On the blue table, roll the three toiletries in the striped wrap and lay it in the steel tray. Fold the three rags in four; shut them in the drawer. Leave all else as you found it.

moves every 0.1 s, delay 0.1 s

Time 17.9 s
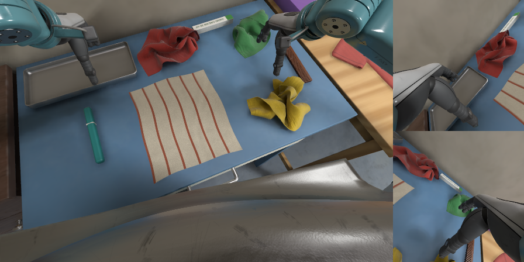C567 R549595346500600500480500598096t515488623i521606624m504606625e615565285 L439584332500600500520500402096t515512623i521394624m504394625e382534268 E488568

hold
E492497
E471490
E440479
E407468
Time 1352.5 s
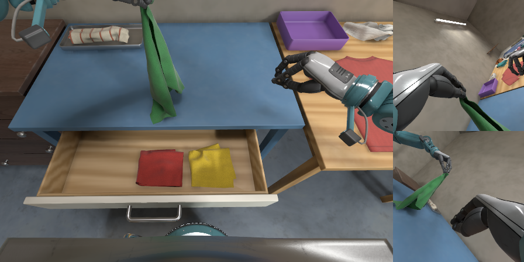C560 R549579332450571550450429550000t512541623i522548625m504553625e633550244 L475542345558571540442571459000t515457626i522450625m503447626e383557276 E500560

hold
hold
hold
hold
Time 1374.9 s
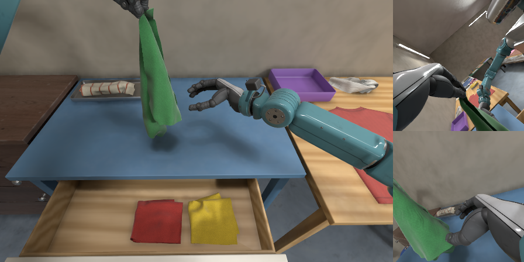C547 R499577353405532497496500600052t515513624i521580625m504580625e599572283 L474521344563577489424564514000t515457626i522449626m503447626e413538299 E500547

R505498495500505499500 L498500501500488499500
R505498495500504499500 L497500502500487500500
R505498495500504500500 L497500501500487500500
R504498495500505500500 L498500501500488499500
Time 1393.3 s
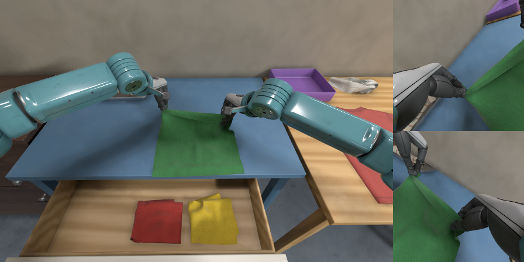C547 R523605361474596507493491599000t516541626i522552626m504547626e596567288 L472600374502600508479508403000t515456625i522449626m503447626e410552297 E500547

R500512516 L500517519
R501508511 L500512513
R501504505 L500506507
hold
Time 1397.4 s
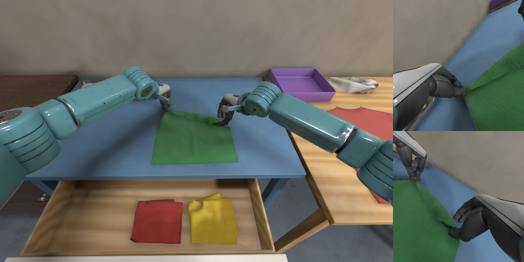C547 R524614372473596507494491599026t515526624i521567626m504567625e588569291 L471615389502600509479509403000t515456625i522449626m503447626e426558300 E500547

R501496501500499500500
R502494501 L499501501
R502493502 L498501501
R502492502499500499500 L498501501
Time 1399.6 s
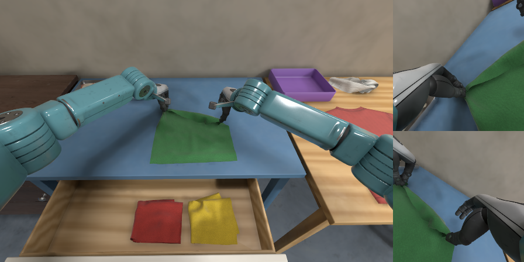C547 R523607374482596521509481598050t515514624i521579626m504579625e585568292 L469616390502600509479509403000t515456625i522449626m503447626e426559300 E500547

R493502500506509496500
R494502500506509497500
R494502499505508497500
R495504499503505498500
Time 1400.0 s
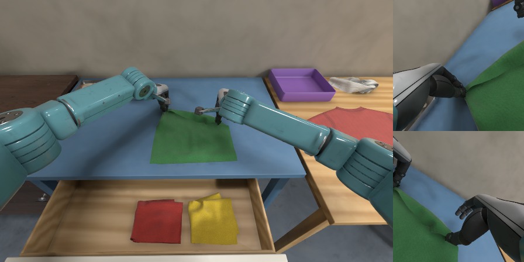C547 R520608375491595531521472594050t515514624i521579626m504579625e579571293 L469616390502600509479509403000t515456625i522449626m503447626e426559300 E500547

R497505500
R499505500
R499505499
R498506499
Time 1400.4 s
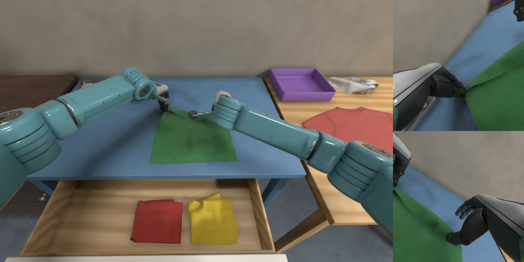C547 R519610374494594534524469592050t515514624i521579626m504579625e576573293 L469616390502600509479509403000t515456625i522449626m503447626e426559300 E500547

R498506500
R499506500
R499506500
R498506500
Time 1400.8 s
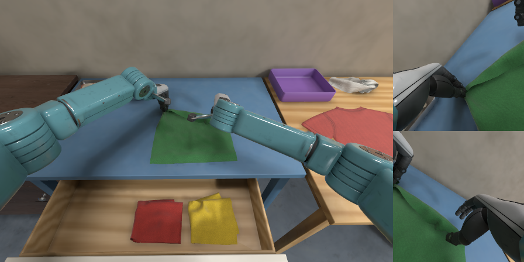C547 R518612374494594534524469592050t515514624i521579626m504579625e575574293 L469616390502600509479509403000t515456625i522449626m503447626e426559300 E500547

R498506500
R499505501
R500505502
R500504503
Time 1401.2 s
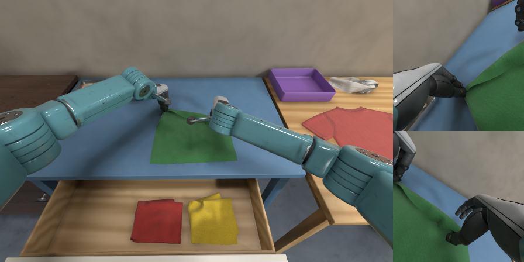C547 R518614374494594534524469592050t515514624i521579626m504579625e574575292 L469616390502600509479509403000t515456625i522449626m503447626e426559300 E500547

R501502504
R502501505
R502500506
R502500506e499495503
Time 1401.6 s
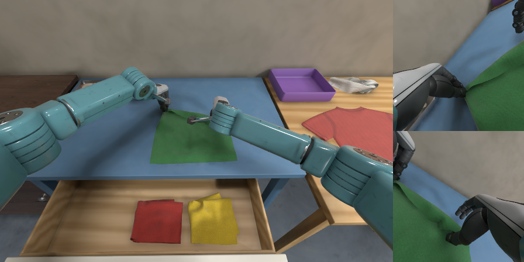C547 R518616376494594534524469592050t515514624i521579626m504579625e574575292 L469616390502600509479509403000t515456625i522449626m503447626e426559300 E500547

R502499506
R503500506
R502500505
R502500505
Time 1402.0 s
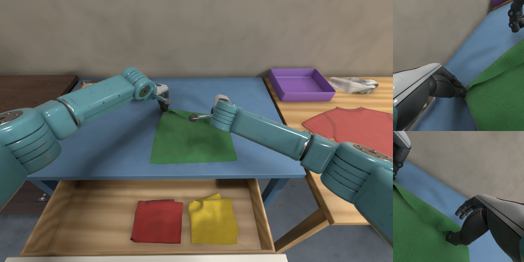C547 R519616378494594534524469592050t515514624i521579626m504579625e573573293 L469616390502600509479509403000t515456625i522449626m503447626e426559300 E500547

R501500505
R501500506
R502500506
R502500505
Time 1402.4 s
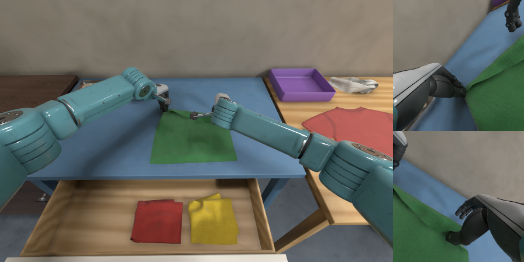C547 R520616381494594534524469592050t515514624i521579626m504579625e572573294 L469616390502600509479509403000t515456625i522449626m503447626e426559300 E500547

R502500505
R502500506
R501500506
R502500505
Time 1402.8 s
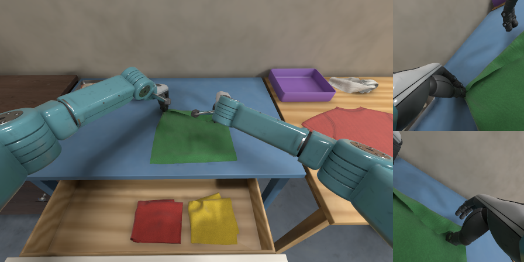C547 R520616383494594534524469592050t515514624i521579626m504579625e571572294 L469616390502600509479509403000t515456625i522449626m503447626e426559300 E500547

R502500505
R502500506
R502500506
R502500505
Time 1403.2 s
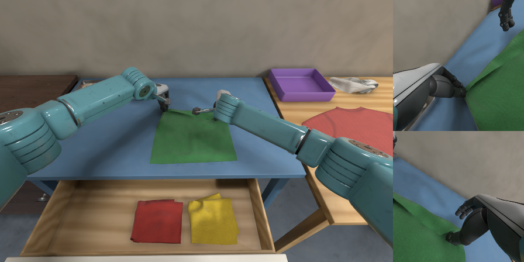C547 R521616385494594534524469592050t515514624i521579626m504579625e570572295 L469616390502600509479509403000t515456625i522449626m503447626e426559300 E500547

R502500505
R501500506
R502500506
R502500505
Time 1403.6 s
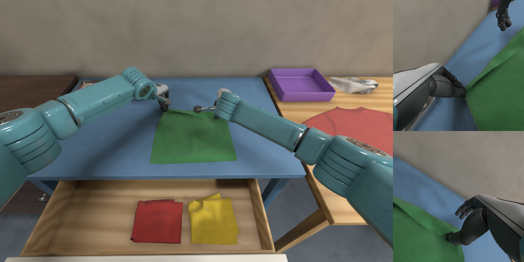C547 R522616388494594534524469592050t515514624i521579626m504579625e569571295 L469616390502600509479509403000t515456625i522449626m503447626e426559300 E500547

R502500505
R502500506
R502500506
R502500505
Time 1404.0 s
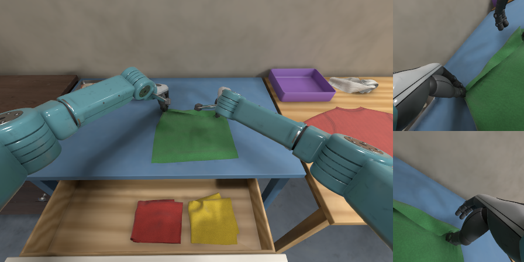C547 R523616390494594534524469592050t515514624i521579626m504579625e568570296 L469616390502600509479509403000t515456625i522449626m503447626e426559300 E500547

R502500505
R501500505
R501500504
hold
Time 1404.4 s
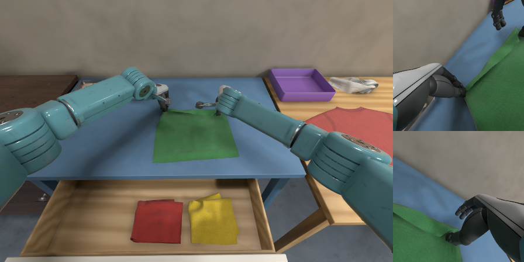C547 R524616392494594534524469592050t515514624i521579626m504579625e566570296 L469616390502600509479509403000t515456625i522449626m503447626e426559300 E500547

hold
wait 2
R500499499t500507500i500495500m500495500
R500498498t500512500i500489500m500489500
R500496496t500513500i500487500m500488500
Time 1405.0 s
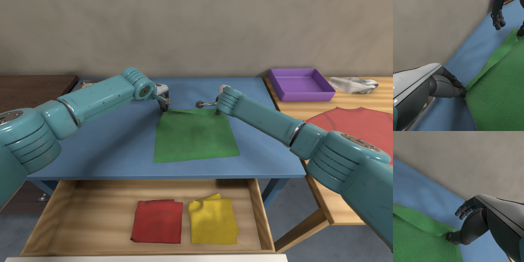C547 R524615392494594534524469592044t515518625i521577626m504577625e566569296 L469616390502600509479509403000t515456625i522449626m503447626e426559300 E500547

R499495495t500512500i500487500m500488500
R499494495t500501500i500498500m500499500
R498494495499500499500t501506498i500494498m500497499
R498495495498499499500t500503500i500496500m500495500
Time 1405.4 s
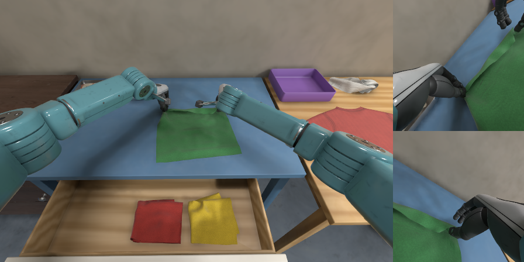C547 R523613390494594534524469592022t515528625i521565626m504566625e568570296 L469616390502600509479509403000t515456625i522449626m503447626e426559300 E500547

R496496496497498498500i500496500m500495500
R495497496496497498500t500502500m500497500
R493498496495496498500t500505499i500496499m500498499
R493498496494495498500t500501500i500499500m500499500
